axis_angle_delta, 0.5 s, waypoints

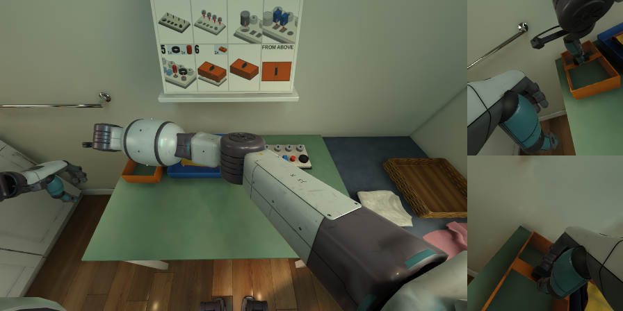R 674 423 81, 3 -1 -100, 100 -1 3, 14, tips 21 40 154, 30 74 155, 5 75 154. L 439 548 161, -1 0 -100, -97 -26 1, 56, tips 22 -19 154, 30 -96 155, 6 -96 155. Base. Head 0 52. Camera 170 0 693, 61 0 -79, 0 -100 0

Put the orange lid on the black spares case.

right position: 0.0 0.0 1.0; rotation: -0.28 -0.95 -0.13 0.1; gripper: 0.0; thumb: 0.3 2.5 -1.0; index: 0.0 -1.6 -0.7; middle: 0.1 -0.9 -0.4
left position: 0.0 0.0 0.0; thumb: 0.0 0.0 0.0; index: 0.0 0.0 0.0; middle: 0.0 0.1 0.0
